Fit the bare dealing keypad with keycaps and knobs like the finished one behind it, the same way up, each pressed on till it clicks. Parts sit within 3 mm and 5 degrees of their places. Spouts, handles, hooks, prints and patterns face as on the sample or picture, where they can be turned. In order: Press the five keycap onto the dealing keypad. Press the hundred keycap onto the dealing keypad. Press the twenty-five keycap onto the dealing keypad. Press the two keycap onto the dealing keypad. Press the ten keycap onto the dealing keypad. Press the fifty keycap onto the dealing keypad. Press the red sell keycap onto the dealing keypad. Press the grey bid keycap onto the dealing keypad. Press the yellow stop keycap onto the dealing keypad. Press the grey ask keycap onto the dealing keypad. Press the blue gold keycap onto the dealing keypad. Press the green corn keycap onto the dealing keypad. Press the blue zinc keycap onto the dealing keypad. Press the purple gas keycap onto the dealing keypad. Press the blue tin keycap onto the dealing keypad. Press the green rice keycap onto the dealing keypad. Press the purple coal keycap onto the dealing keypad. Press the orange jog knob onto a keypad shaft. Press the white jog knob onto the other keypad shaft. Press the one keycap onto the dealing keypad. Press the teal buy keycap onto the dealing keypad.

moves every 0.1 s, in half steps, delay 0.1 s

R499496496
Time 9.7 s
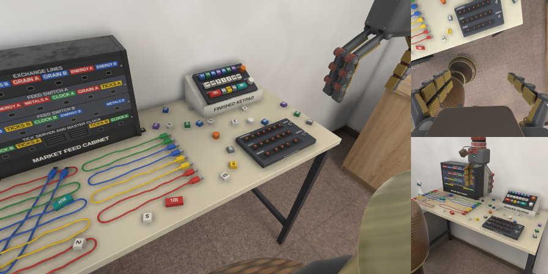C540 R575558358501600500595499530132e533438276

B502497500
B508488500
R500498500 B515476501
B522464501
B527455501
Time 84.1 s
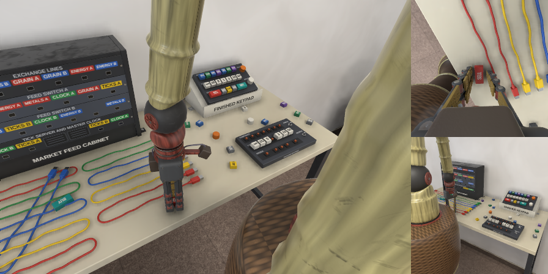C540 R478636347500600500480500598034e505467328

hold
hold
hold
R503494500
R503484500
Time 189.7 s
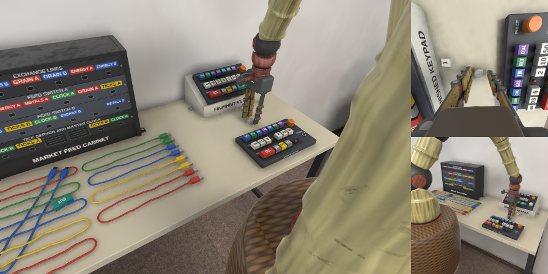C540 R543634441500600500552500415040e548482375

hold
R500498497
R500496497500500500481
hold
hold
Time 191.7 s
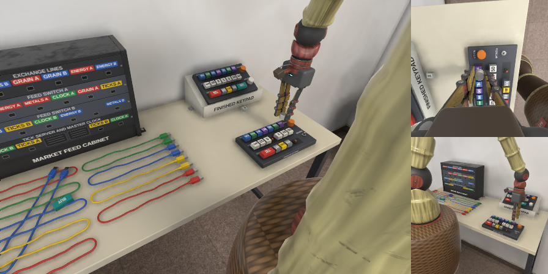C540 R570619427499600500552501415024e563468361

R575510457
R550516471
R526516486
R509510494
hold
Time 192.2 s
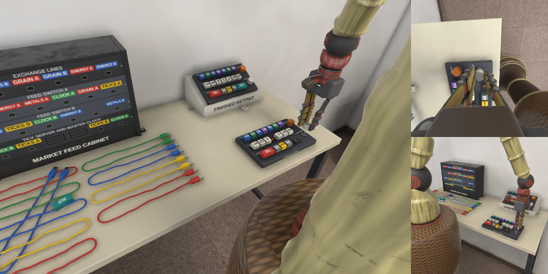C540 R587622418499600500552500415024e572468359

hold
R499496496
hold
hold
R499500499
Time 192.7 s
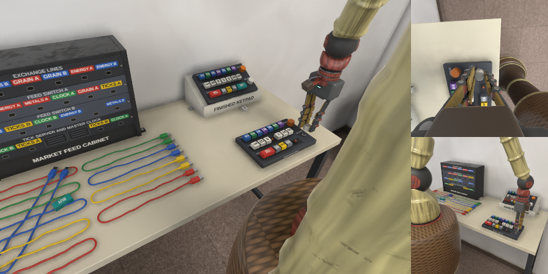C540 R588623418500600500552500415024e572468359

R497506497
R497510494
R499512496
R500514497
R499516499
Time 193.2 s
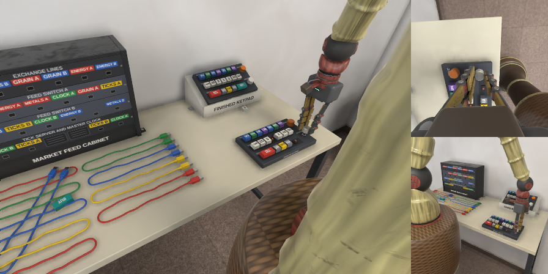C540 R587626417500600500552500415024e573470360

R499514499
R499518493
R499518493
R499514493
R497520491500500500500
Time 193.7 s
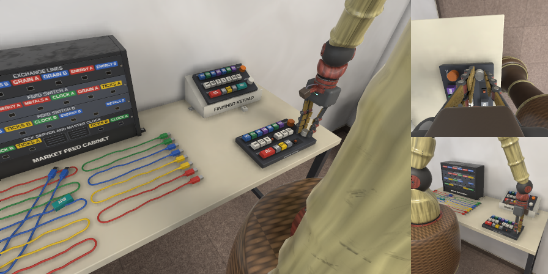C540 R587629418500600500552500415024e573472362

R497524489
R496526487
hold
hold
R497512491497500500510
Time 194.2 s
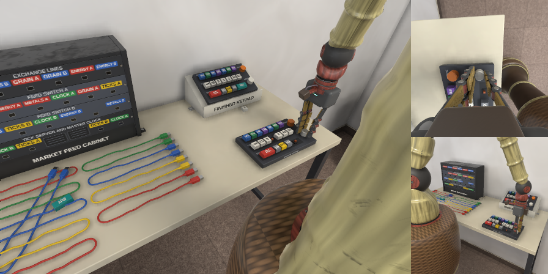C540 R587629418500600502552501415024e573472362

R499500493497500500512
R499496493
hold
hold
hold
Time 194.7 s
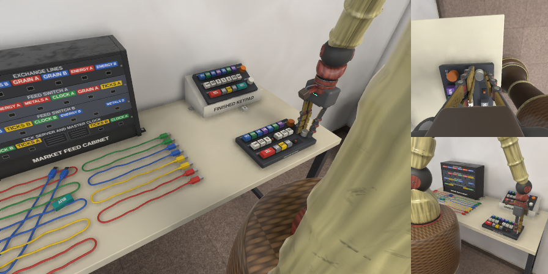C540 R587629418500600500552500415028e573472362

hold
R499494499
R499484499
R496472501500504500500
R480462517500520500500
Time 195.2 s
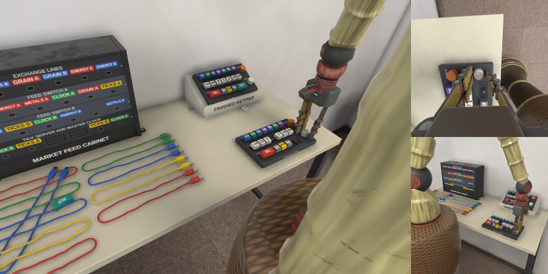C540 R587628417500600500552500415036e573471361

R460458534500538500500
R444466549500554500500
R434480556500564500500
R432488562500568500500
R430492560501570501500
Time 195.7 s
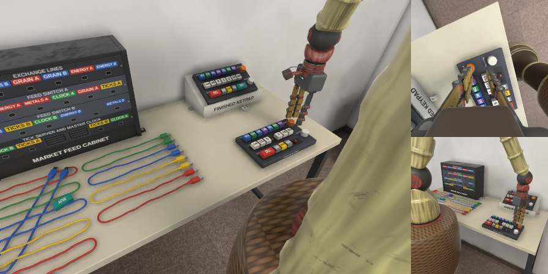C540 R576620427501600500517500402036e566469363

R432494559501570501500
R432496559501568501500
R432500559500568500500
R432502562501570501500
R433508560501570501500
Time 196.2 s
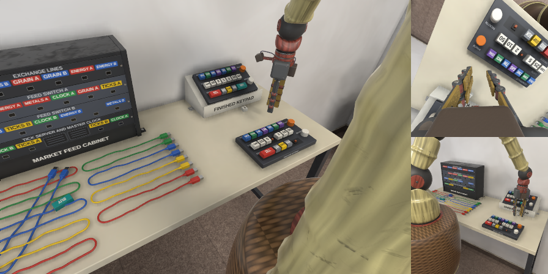C540 R558620444501600500455500411036e556475371

R434512559501568501500
R439518552500562500500
R447522546501554499500
R464524529503536500500
R481520515501520501500
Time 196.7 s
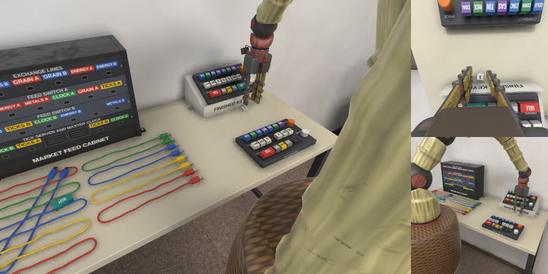C540 R541625460501600499413500451036e547486381

R494508503501508501500
hold
hold
R500498497
hold
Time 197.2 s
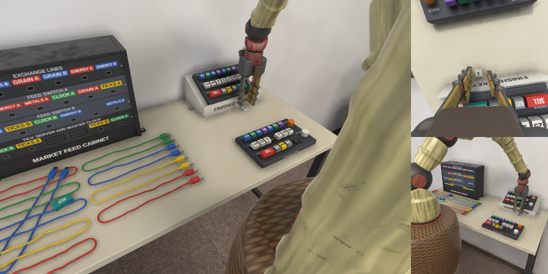C540 R539628462500600500409500459036e546489383

hold
R501498501
R503502503
R503510503501498501500
R501514501
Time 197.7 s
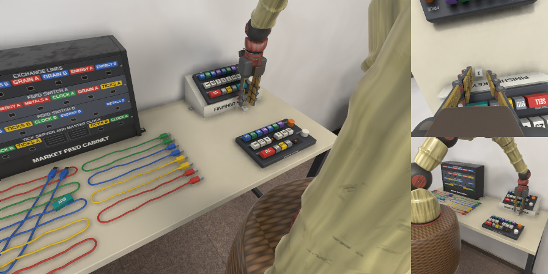C540 R539629462500600500409500459036e546490383

R501518499
R500518497
R500516497
R500510497500500500485
R500506497
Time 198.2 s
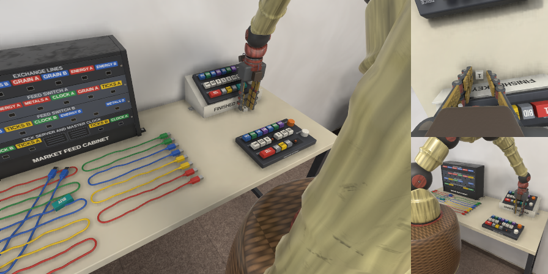C540 R539634463500600500409500458036e546493385

hold
hold
hold
hold
R500498497501500499488
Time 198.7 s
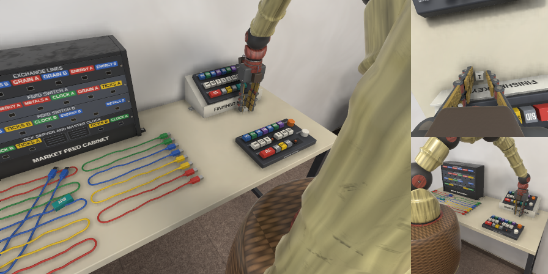C540 R539635463500600500409500458030e546494385

hold
R500498497500500500500
hold
R500496497
R500490497
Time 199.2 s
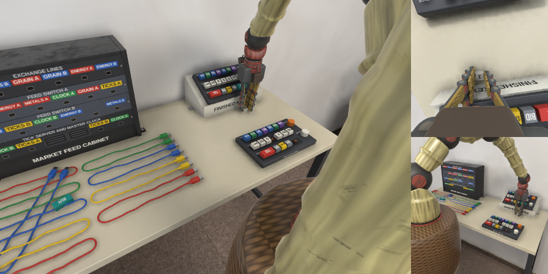C540 R539635463500600500409500458022e546494385

R500484497
R503474492
R509472483
R514488475
R516508470
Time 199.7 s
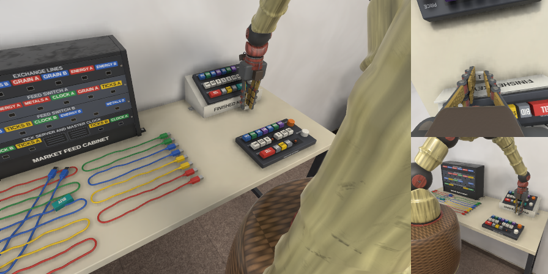C540 R540632461500600500409500458022e547490383

R512518477
R504514490
R500508497
R500504497
R500500497
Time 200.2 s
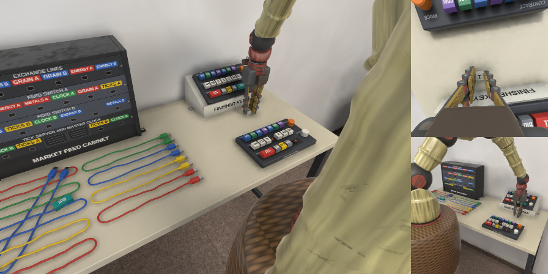C540 R542635457500600500409500458022e548491383

hold
hold
hold
R501498499500500500510
R501498499500500500509
hold
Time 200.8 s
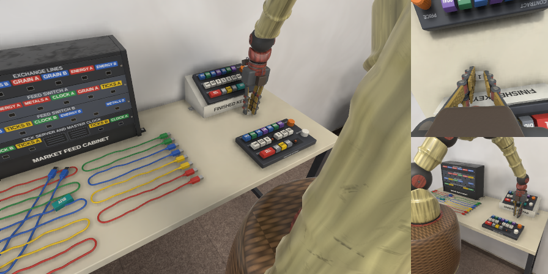C540 R542635457500600500409500458022e548491383

hold
hold
hold
R499496499
hold
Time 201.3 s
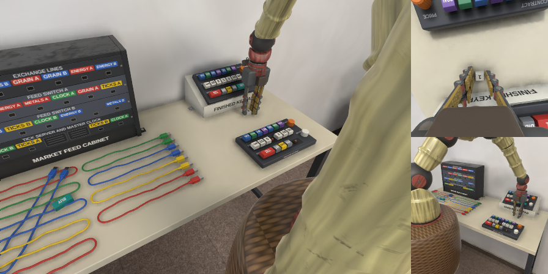C540 R542636457500600500409500458031e548491383

R500496497500500500504
R500496497
R500494497
R500482497
R500468497500496500500
R499460499500478500500
R499462499500456500500
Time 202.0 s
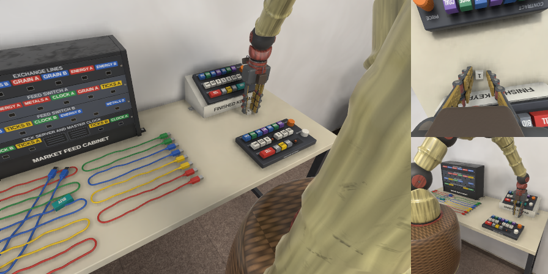C540 R542633457500600500410500457035e548489382

R499470501501438501500
R499478501501430501500
R500484500500428500500
R500486500500428500500
R499488499500428500500
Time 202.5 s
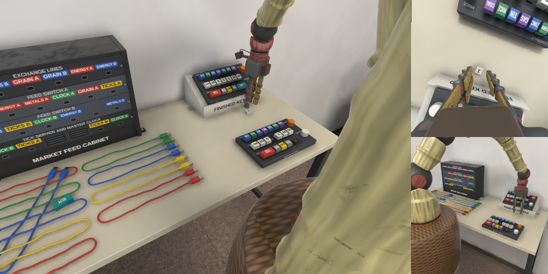C540 R542626457500600500445500416035e548485380

R499490499500428500500
R499494499501426501500
R500498500501428501500
R501502499500434500500
R500508500500442500500
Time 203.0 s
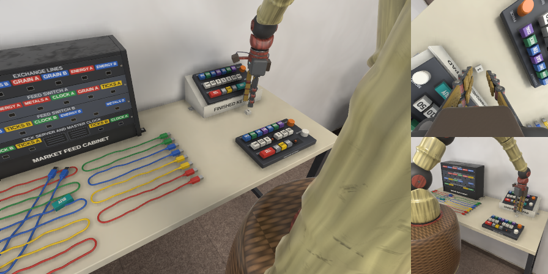C540 R542625458499600500509500400035e548485380

R499512499500458500500
R500514497500474500500
R500508497
hold
R500496497503500500500
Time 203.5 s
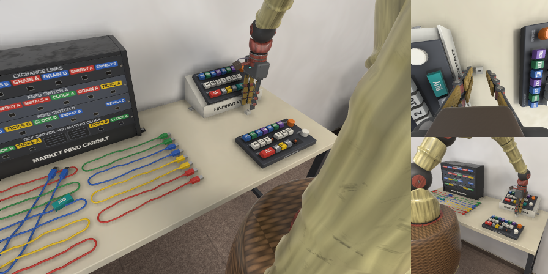C540 R542628458500600499542499409035e548487381

hold
R500496497500500500500
hold
hold
R501508499
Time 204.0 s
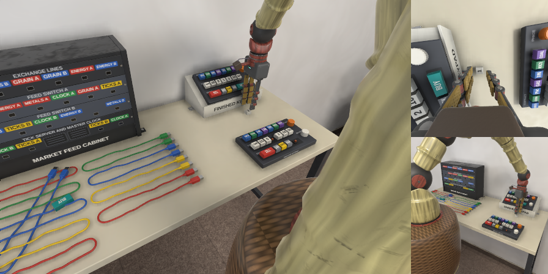C540 R542628458500600500542500409035e548487381

R503520497500502500500
R503528497
R501526499500502500485
R500518500
R500510497
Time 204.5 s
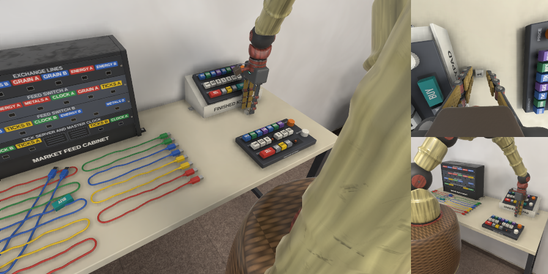C540 R542634458500600499541500409035e548491383

R500502497
hold
hold
R499496499500500500488
hold
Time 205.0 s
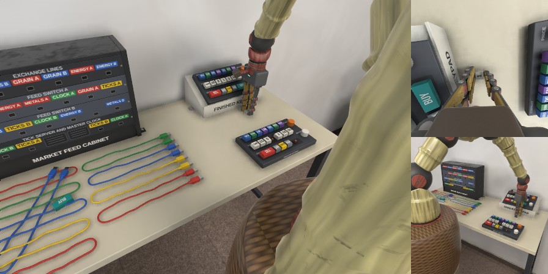C540 R542636458500600500541500409022e548492384

hold
hold
R500490497
R501478499
R504460487501498499500
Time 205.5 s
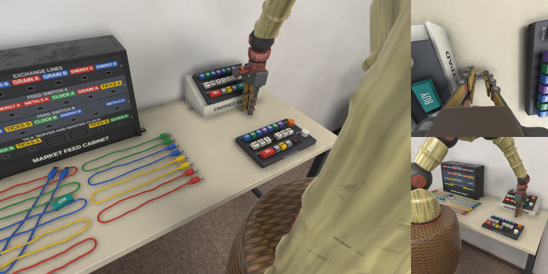C540 R542635458500600499541500409022e548492384

R510444468
R515440441500496500500
R523448415499494501500
R529464398499492501500
R532476396497492500500
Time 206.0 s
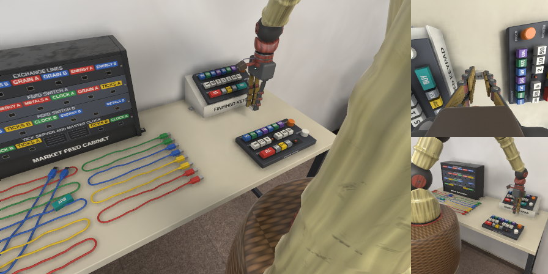C540 R545623447500600501543501410022e550478373

R531486394499492499500
R531494394499492499500
R529502398499492499500
R526508407497494500500
R522514428497496500500
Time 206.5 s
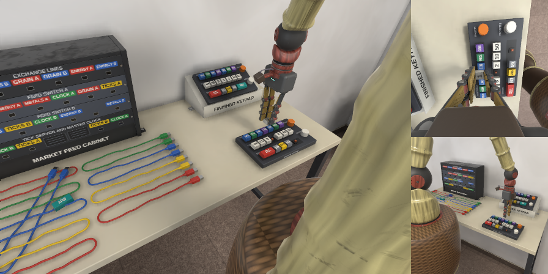C540 R554620420500600501550501413022e554465358

R513518456499496499500
R504514479
R501506493
hold
hold
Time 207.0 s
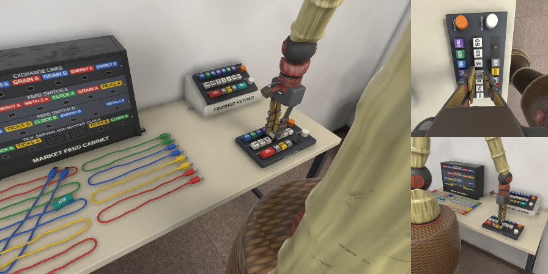C540 R557624409500600500553500415022e556465355

hold
hold
hold
R499502501
R500508503
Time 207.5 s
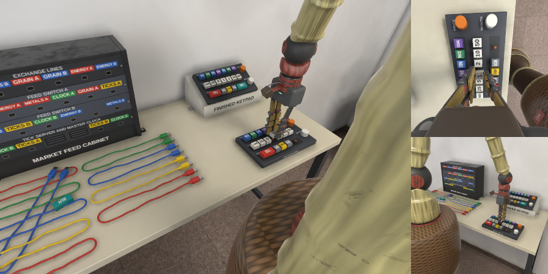C540 R557624409500600500552500415022e556465355

R500510500
R501510499
R500510497
R500510497
R500512497
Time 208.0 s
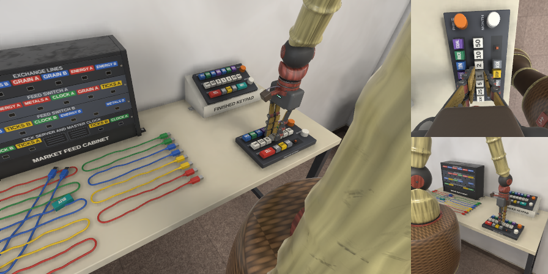C540 R557628409500600500552500415022e556467358

R500514494
R500514494
R500518492
R500520492
hold
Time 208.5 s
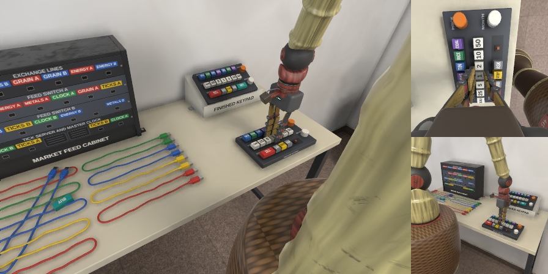C540 R557629410500600501552501415022e556468359

hold
R500508494499500501510
R500498497
R500496497
hold
hold
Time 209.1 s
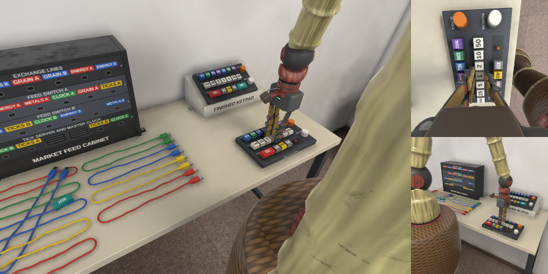C540 R557629410499600500553500415026e556468359

R501492496
R500484497
R494472497
R470462487
R442460473500498500500
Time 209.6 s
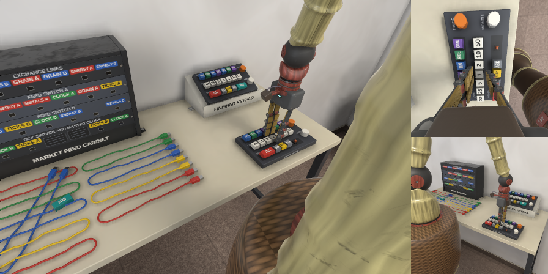C540 R557626409499600500552500415032e556466357

R414466461500496500500
R400476455500496500500
R396484454500496500500
R396488454499494501500
R397490452499494501500
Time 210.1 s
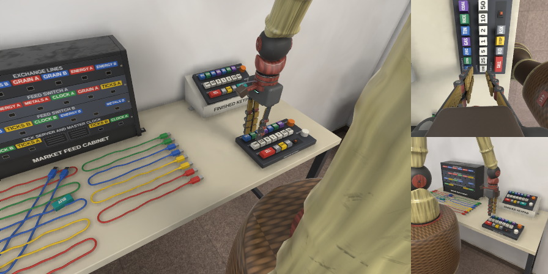C540 R535619400500600501555500416032e545460347

R397490452499496501500
R396492451499496501500
R394494452500494503500
R396494454500494503500
R397494455
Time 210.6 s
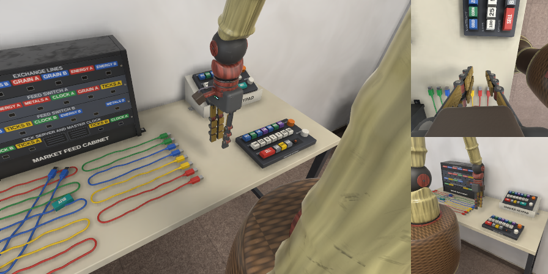C540 R507618388501600501559500419032e530458340

R397496455497496503500
R396498454497494503500
R396498454500494503500
R396500454500496503500
R397500452499496501500
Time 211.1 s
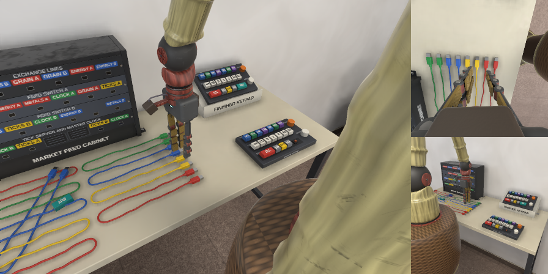C540 R479617376501600501562500422032e516459334

R397500452497494503500
R396502454499494504500
R396502454500494503500
R396504454
R396504454499496501500
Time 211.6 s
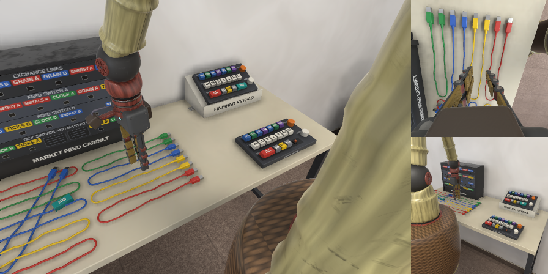C540 R451618363501600501566500425032e501464328

R397508455497494503500
R397508455
R399512454500496503500
R399514454500494503500
R408520458
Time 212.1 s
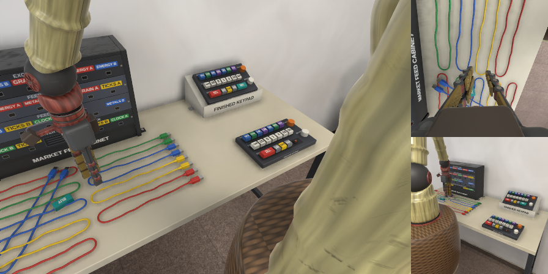C540 R423621351501600500569500427032e486472323

R421524465500496503500
R448524476
R473520487
R492510497
hold
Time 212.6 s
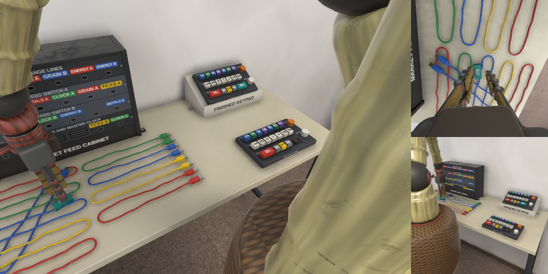C540 R405628344500600500571500430032e474482320

hold
hold
hold
hold
R504496499
hold
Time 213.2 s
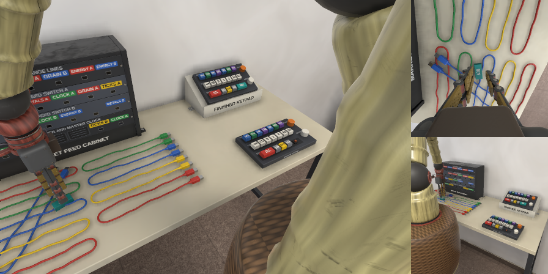C540 R405628344500600500571500429032e474483320

hold
hold
R500506500500494500497
R497516500500490500500
R497524500
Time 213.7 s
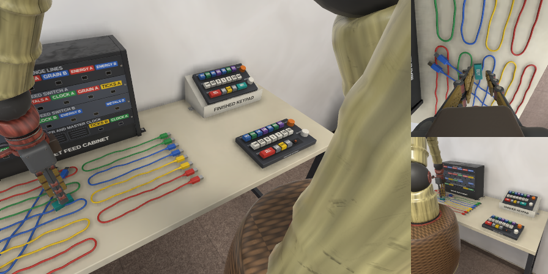C540 R405630344500600500573500431032e474483320

R499524499500496500488
R501518499
R501510499500500500485
hold
R504502499
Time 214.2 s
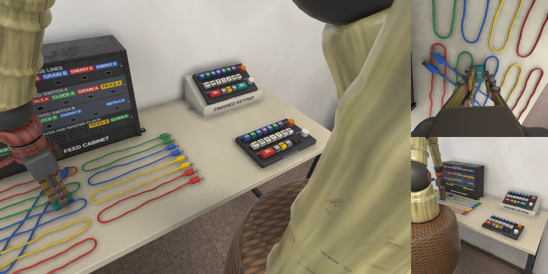C540 R404635344500600500575500433021e471487321

hold
R504500499
R504488499
R508472500500498500500
R532452510500486500500
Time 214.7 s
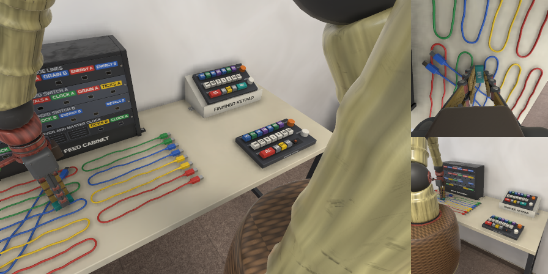C540 R404634344500600500575500433021e471487321

R565442520500470500500
R596446532499458501500
R611460539500450500500
R618472543501446499500
R618478543500444497500
